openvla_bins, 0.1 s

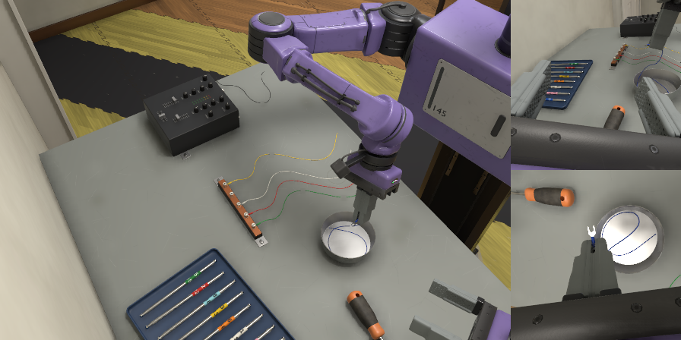R 212 90 985, -9 85 52, -67 -44 60, 2. L 288 226 824, -82 -39 42, 56 -40 73, 94. Base. Camera 991, -3 -61 -79

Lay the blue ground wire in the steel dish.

128 133 143 127 141 135 0 128 128 128 128 128 128 255 128 128 128
